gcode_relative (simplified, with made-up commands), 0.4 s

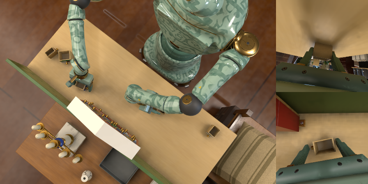R 628 -255 21, 40 11 -91, 25 -97 -1, 83. L 463 141 28, -18 68 -71, -97 -26 0, 51. Base. Camera 569 84 1335, -8 -6 -100, -62 79 0

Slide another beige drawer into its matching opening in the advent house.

T1 G91 G1 X0.1 Y-0.1 Z-0.8 A0.0 B0.0 C0.0 S42.8
T2 G91 G1 X0.1 Y0.1 Z-0.8 A0.4 B0.2 C0.0 S63.4
